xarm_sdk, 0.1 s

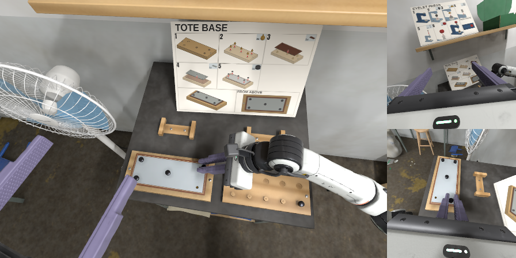R 525 -22 81, 31 58 -75, 88 -48 0, 15. L 488 148 424, 75 -65 -7, -66 -75 -7, 128. Base. Camera 364 10 691, 42 -6 -90, -31 -95 -8
right.set_servo_cartesian([525.5, -21.8, 81.2, -179.7, -41.3, 61.3])
right.set_gripper_position(99)
left.set_servo_cartesian([488.2, 148.4, 423.8, -134.0, -84.2, -87.0])
left.set_gripper_position(850)
base.move(0.0, 0.0, 0.0)

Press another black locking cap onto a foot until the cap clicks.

right.set_servo_cartesian([534.9, -11.7, 68.2, -180.1, -41.7, 60.6])
right.set_gripper_position(0)
left.set_servo_cartesian([488.0, 148.2, 423.9, -133.8, -84.2, -87.4])
base.move(-0.1, 0.0, 0.0)
